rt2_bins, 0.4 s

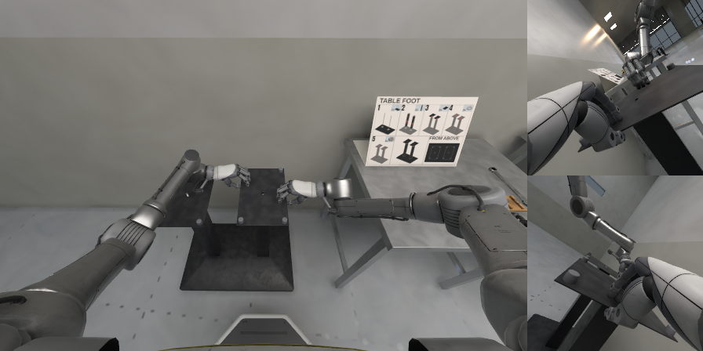R 591 -76 735, 7 58 -81, 13 80 58, 17, tips 14 25 134, 24 58 135, 6 60 133, -11 56 130. L 680 84 733, 8 -57 -82, -15 81 -57, 18, tips 15 -27 134, 25 -61 134, 7 -62 133, -11 -60 131. Base. Head 0 48. Camera 137 0 1402, 67 0 -75, 0 -100 0

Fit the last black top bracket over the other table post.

0 128 128 115 128 128 128 249 128 128 129 128 128 128 128 128 128 128 128 128 128 128 114 128 128 128 249 128 128 128 128 128 128 128 128 128 128 128 128 128 128 128 128 128
